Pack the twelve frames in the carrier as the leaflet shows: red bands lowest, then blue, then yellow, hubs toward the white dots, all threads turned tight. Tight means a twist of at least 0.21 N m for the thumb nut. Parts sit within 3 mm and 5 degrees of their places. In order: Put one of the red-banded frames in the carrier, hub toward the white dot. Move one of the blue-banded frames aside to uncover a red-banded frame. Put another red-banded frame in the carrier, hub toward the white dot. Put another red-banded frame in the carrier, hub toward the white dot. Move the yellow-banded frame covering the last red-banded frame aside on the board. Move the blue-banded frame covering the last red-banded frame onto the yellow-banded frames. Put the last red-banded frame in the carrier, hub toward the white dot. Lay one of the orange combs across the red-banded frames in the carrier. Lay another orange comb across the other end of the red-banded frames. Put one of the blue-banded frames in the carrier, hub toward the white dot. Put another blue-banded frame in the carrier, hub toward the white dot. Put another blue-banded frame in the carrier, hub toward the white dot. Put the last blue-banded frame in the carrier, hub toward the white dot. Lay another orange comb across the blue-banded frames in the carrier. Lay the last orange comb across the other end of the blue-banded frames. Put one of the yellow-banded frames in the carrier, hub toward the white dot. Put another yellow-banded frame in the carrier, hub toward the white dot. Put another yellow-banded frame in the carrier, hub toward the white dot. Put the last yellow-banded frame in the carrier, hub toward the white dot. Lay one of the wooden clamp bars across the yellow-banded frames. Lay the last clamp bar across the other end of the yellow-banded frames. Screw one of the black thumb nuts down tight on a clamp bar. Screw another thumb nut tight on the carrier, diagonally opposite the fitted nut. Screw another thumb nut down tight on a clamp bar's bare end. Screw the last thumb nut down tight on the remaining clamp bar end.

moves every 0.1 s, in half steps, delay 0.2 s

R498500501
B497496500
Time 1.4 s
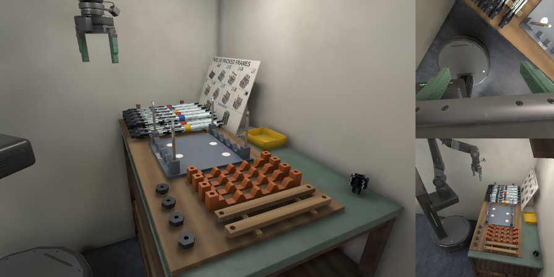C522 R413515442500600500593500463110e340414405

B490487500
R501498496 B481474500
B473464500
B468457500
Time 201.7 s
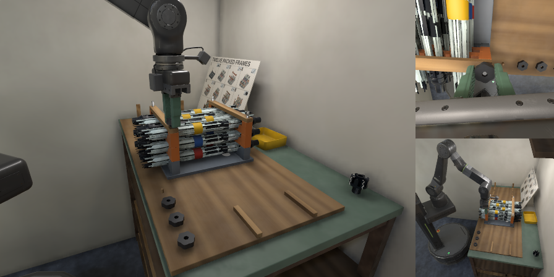C522 R478548384501600500535500406030e405431380

R498502501502616499500
R498502501502616499500
R498502501502618499500
R498502501502618499500
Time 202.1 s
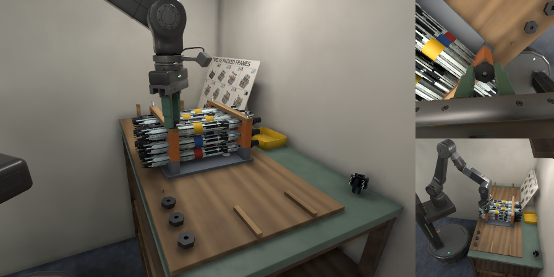C522 R478548384501600500450500413030e405431380

R498502501502616499500
R498502501502616499500
R498502501500616500500
R498502501500616500500
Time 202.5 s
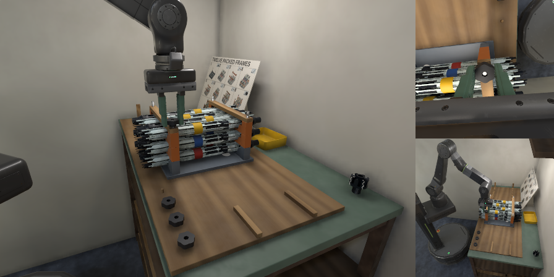C522 R478548384500600499402500482030e405431380

R498502501500614500500
R498502501500594500500
R498502501500566500500
R498502501500536500500
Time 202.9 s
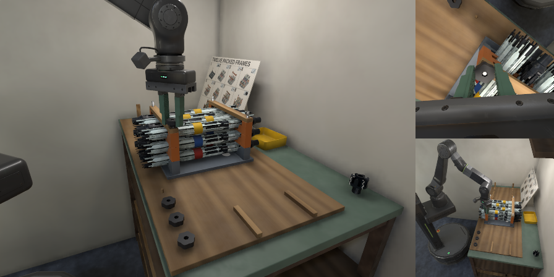C522 R478548384500600499419500558030e405432380

hold
R498502501500504500500
hold
hold
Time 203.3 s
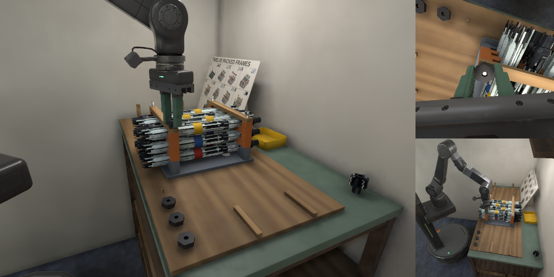C522 R478548384500600499429500570030e405432380

R498502501500500500510
hold
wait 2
R498500501500496500500
R498496499502476499500
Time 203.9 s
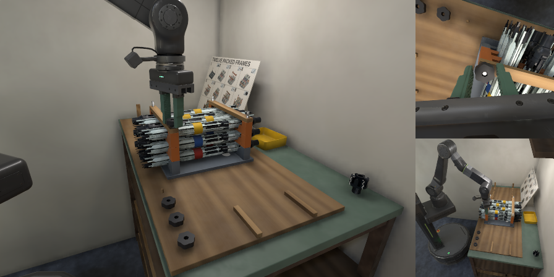C522 R478548384499600499429500571040e405432380

R498496499502450499500
R498498499500420500500
R498498501499398498500
R498498501502388499500
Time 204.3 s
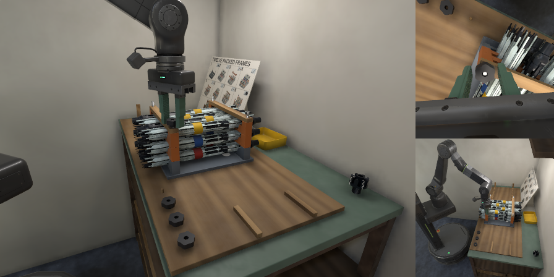C522 R478548384500600500413500549040e405432380

R498498501500384500500
R498498499500384500500
R498498501500384500500
R498498501500386500500
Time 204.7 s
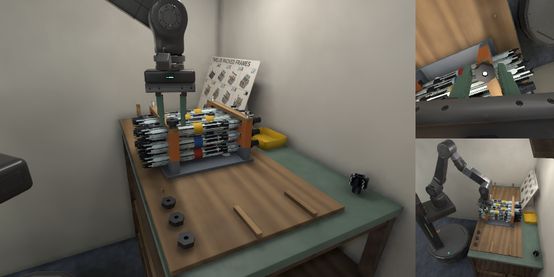C522 R478548384500600500406500467040e405431380

R498498501500386500500
R498498499500384500500
R498498499500384500500
R498498501500386500500
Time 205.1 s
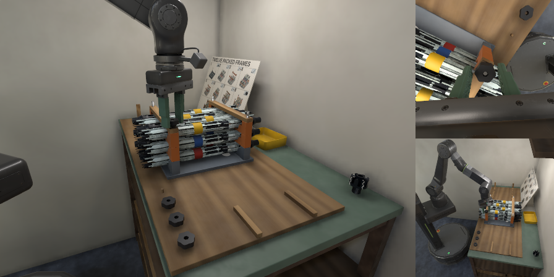C522 R478548385500600500465500406040e405431380

R498498501500386500500
R498500499500384500500
R498500499499384498500
R498498501499386498500
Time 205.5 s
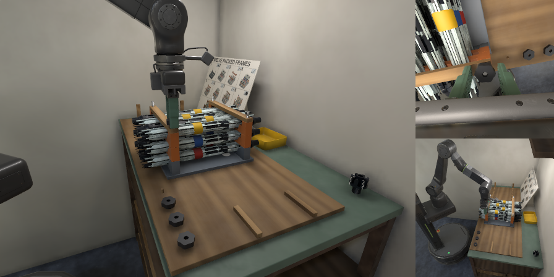C522 R478547384500600500549500413040e405431380

R498498501500386500500
R498498501500384500500
R498498499500384500500
R498498499499384498500
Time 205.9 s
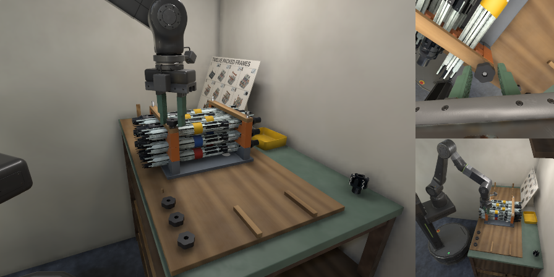C522 R478548384500600500598500481040e405431380

R498500499499386498500
R498500501500386500500
R498498501500388500500
R498498501500408500500
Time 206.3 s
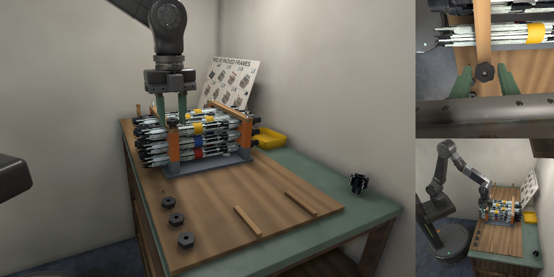C522 R478548384500600500578500563040e405431380

R498498499500436500460
R498498499500466500500
hold
hold
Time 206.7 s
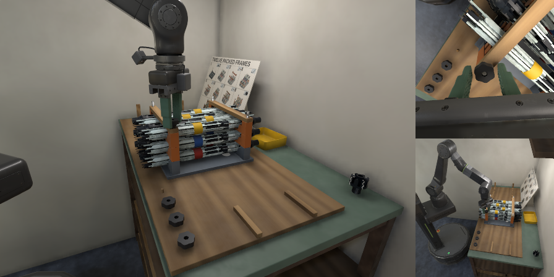C522 R478548384500600500528500596040e405431380

hold
hold
R498500501499504498500
R498500501499524498500
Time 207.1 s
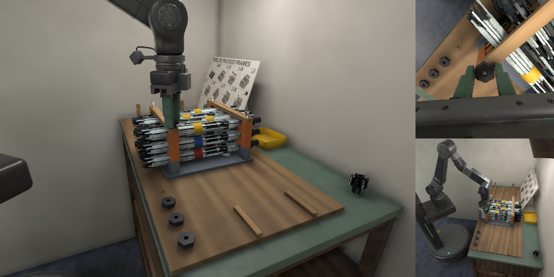C522 R478547384500600500526500597031e405431380

R498500501502550499500
R498500501502580499500
R498500501500602500500
R498500501500612500500
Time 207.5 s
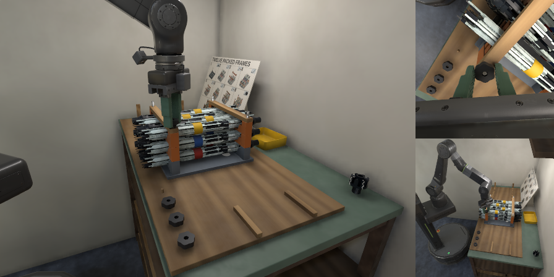C522 R478548384500600500551500586031e405431380

R498500501500616500500
R498500501500616500500
R498500501500614500500
R498500501502614499500
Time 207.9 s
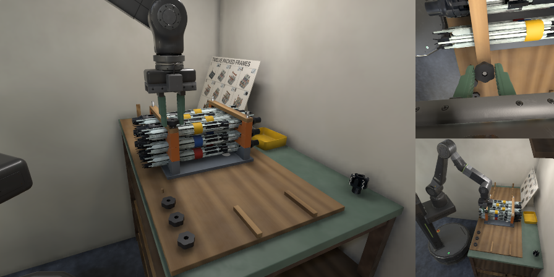C522 R478548384500600500598500519031e405431380

R498500501500616500500
R498500501500616500500
R498500501500616500500
R498500501500616500500
